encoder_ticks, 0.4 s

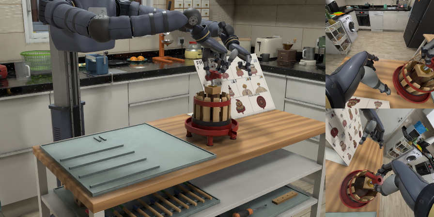R joints 78 17 -70 57 81 -62 -16, 698 -40 261, 0 0 -100, 62 78 0, 23, tips 15 26 124, 24 63 125, 6 64 126, -10 42 56, -22 42 51. L joints 76 35 -82 65 89 -37 37, 728 138 237, 0 -57 -82, -100 0 0, 70, tips 15 12 123, 15 -103 125, 6 -44 74, -10 -40 66, -21 -39 59. Torso joints 881. Base. Camera 1230 -1312 499, -49 83 -27, 86 51 0
2940,2237,1252,2696,2969,1345,1863,23,15,26,124,24,63,125,6,64,126,-10,42,56,-22,42,51,2915,2444,1118,2786,3060,1627,2467,70,15,12,123,15,-103,125,6,-44,74,-10,-40,66,-21,-39,59,881,0,0,2048

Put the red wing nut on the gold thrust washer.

2928,2255,1241,2744,2933,1375,1889,8,16,45,118,22,55,122,6,52,121,-10,43,56,-22,42,50,2915,2445,1118,2787,3061,1628,2467,70,15,12,123,15,-105,124,6,-44,73,-10,-40,66,-22,-39,58,881,0,0,2048
